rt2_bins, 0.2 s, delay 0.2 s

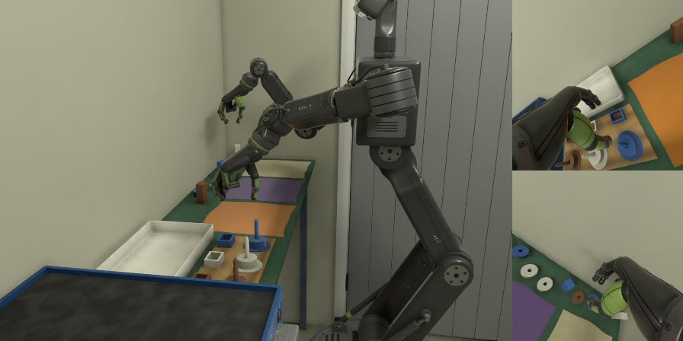R 555 -237 226, 0 0 -100, 100 0 0, 32, tips 16 25 123, 23 71 125, 6 72 124, -10 40 64, -21 39 58. L 395 387 145, 0 1 -100, -99 -11 0, 64, tips 15 -7 125, 24 -86 126, 6 -86 126, -10 -40 66, -21 -39 59. Base. Camera 135 1478 532, 18 -94 -28, -98 -18 -2

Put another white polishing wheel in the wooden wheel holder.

0 129 118 123 128 128 128 143 128 128 128 128 128 128 128 128 128 128 128 128 128 128 128 141 96 128 128 128 121 85 128 128 128 128 128 128 128 128 128 128 128 128 128 128 128 128 128 128
